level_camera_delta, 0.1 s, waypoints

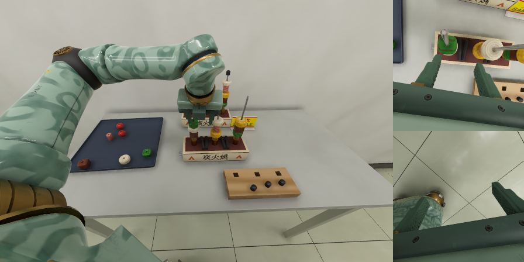R 504 679 -76, 0 100 0, 87 0 -50, 110. L 12 261 344, 3 92 39, 100 0 -7, 58. Base. Head 30 42. Camera 1277, 0 67 74, 100 0 0

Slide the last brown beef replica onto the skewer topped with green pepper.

R500500500500500500500 L445502509500497501500 B500500499 E499500
